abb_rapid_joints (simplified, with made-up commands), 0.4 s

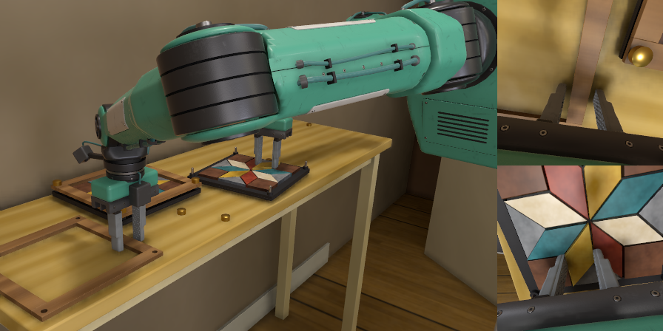R joints 89 10 -107 94 87 -73 -18, 524 53 895, 0 0 -100, 98 22 0, 37. L joints 72 83 -92 105 -98 71 29, 468 524 873, 0 0 -100, 10 -100 0, 39. Torso joints 667. Base. Camera -171 976 1280, 60 -73 -33, -76 -64 4
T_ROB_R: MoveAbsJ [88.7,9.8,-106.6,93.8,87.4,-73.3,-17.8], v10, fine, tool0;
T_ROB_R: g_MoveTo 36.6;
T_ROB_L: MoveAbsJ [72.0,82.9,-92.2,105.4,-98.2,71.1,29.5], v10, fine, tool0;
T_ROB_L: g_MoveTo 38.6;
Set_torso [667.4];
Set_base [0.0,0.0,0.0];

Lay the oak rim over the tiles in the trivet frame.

T_ROB_R: MoveAbsJ [88.7,9.8,-106.6,93.8,87.4,-73.4,-17.9], v10, fine, tool0;
T_ROB_R: g_MoveTo 51.6;
T_ROB_L: MoveAbsJ [72.0,83.0,-92.1,105.2,-97.5,70.9,29.0], v10, fine, tool0;
T_ROB_L: g_MoveTo 0.0;
Set_base [0.0,-0.1,0.0];
